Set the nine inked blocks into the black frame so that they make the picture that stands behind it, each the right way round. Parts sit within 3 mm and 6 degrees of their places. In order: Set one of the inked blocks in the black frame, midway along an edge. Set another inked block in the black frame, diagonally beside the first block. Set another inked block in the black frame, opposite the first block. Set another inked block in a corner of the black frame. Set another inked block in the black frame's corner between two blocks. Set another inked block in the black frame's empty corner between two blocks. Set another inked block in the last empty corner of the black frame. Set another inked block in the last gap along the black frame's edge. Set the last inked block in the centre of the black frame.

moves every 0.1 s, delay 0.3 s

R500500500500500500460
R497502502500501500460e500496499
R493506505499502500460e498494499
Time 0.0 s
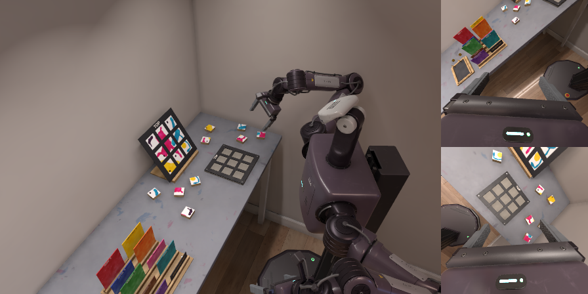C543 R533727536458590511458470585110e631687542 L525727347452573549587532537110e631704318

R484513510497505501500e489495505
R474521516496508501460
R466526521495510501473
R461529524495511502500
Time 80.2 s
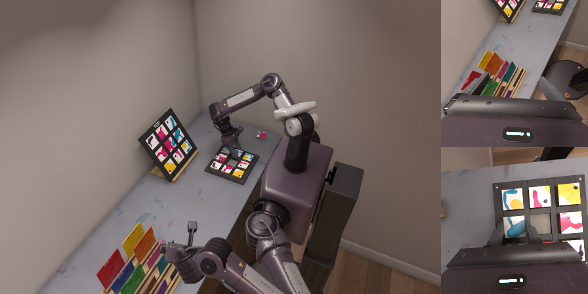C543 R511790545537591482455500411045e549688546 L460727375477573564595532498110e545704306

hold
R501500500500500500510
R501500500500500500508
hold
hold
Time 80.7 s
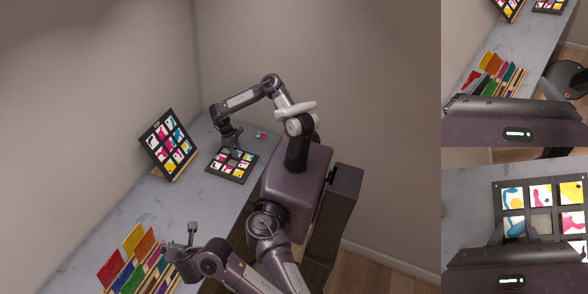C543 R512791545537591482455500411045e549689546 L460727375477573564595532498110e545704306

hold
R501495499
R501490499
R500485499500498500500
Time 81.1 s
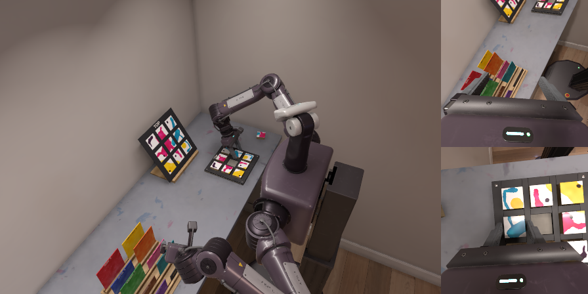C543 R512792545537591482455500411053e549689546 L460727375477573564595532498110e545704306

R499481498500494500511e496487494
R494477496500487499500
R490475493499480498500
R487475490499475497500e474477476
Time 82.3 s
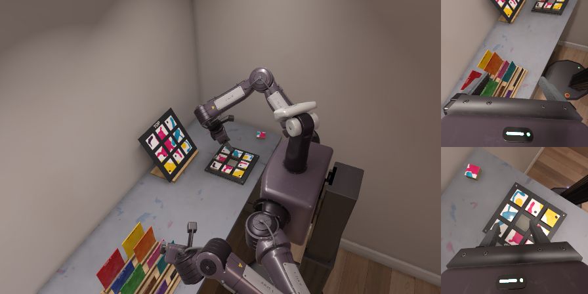C543 R501769538545589510522500402064e535671530 L460727375477573564595532498110e546704306

hold
hold
hold
B500504500
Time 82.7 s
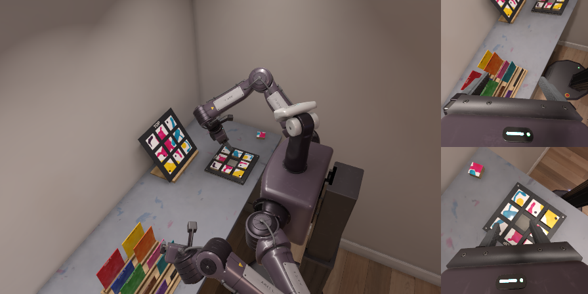C543 R500768538545588512525500403064e534670528 L460727375477573564595532498110e545704306

B500515500
B500529500
B501540501
B501544501
B501541501
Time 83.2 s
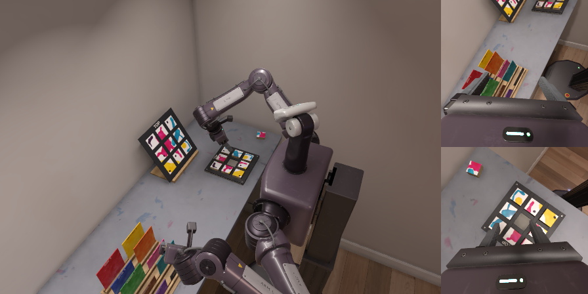C543 R500769537545589511525500403064e533670526 L460726374477573564595532498110e544704304

B500531500
B500516500
hold
R504501505
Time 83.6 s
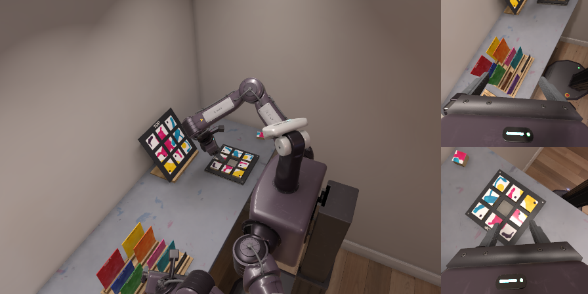C543 R489768517546588512525500403064e524670510 L449728353477573564595532498110e536704288

hold
hold
hold
hold
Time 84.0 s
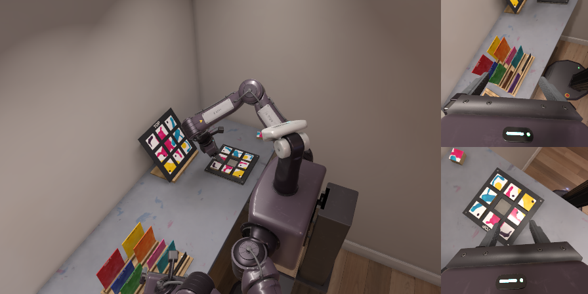C543 R490768518545589511525500403064e523670507 L450726355476573564595532498110e534704284

hold
hold
hold
R501501502500497501500
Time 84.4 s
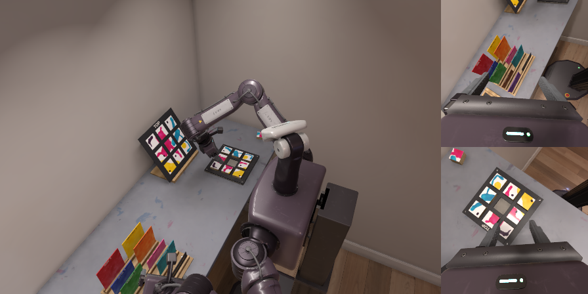C543 R489768516545588512525500403064e523670507 L449727353477573564595532498110e535704285

R501501503500492501500
R501502507499485501500
R501504511499479502500
R501505516499476503500e512499508
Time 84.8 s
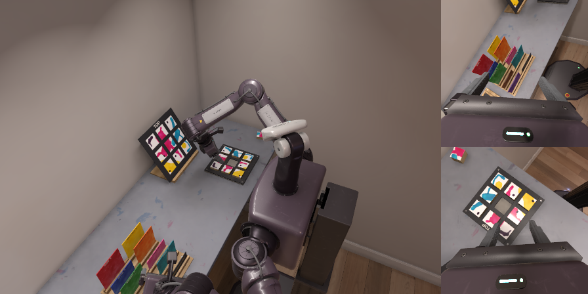C543 R489768517544589513528500404064e523670507 L449727353477573564595532498110e534704285

R502505519498474503500e516502512
R502505524498472502500e520504515
R503504529499472502500e524507519
R506504537499473502500e531512523
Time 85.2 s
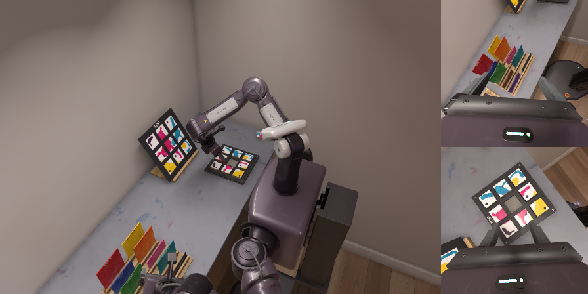C543 R489770522536590525558500418064e527669508 L449727353477573564595532498110e534704285

R509504544498474501500e538517525
R514503549498477501500e542522525
R518502552499480501500e544524522
R524503551500485500500e543525517
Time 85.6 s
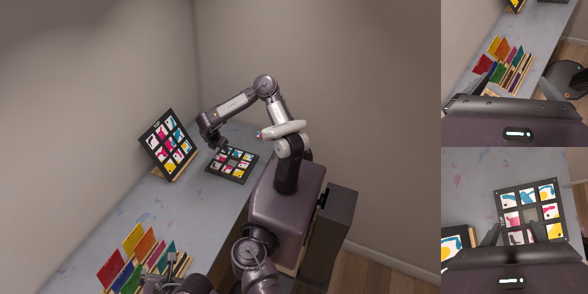C543 R490772537521592534586500449064e538672517 L449727353477573564595532498110e534704285

R529505548501490500500e541526513
R534506543501493500500e541530510
R538507539501495500500e543536507
R543508534e544542503
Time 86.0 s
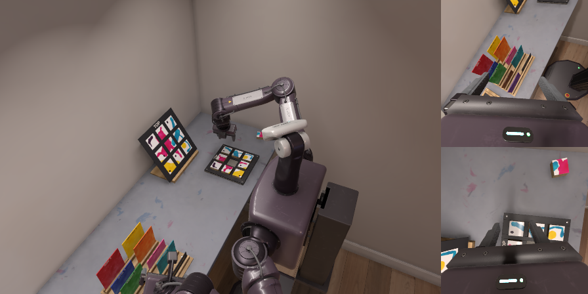C543 R497774557511592536596500472064e558682526 L449727353477573564595532498110e534704285

R547510530500499500500e543542498
R550513524e541538493
R551513519e539532488
R548512514e536524485 Le499498501
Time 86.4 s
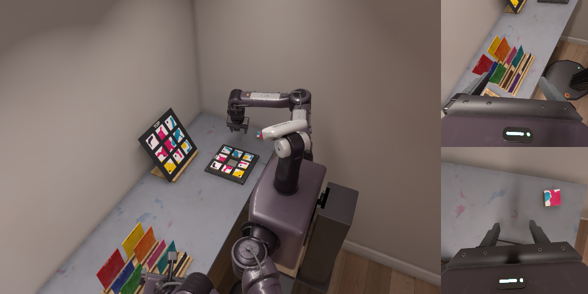C543 R514777574508592538598500480064e577698529 L449727353477573564595532498110e534704285

R544512509e532517485
R533509505e523509488
R519504502501499500500e513504492
R508501500
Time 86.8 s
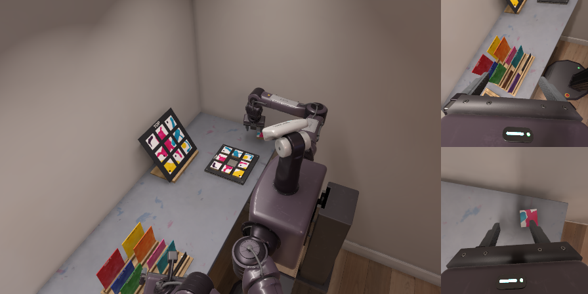C543 R538784584508592537598500480064e595713524 L449727354477573564595532498110e534703284

R502500499
hold
hold
hold
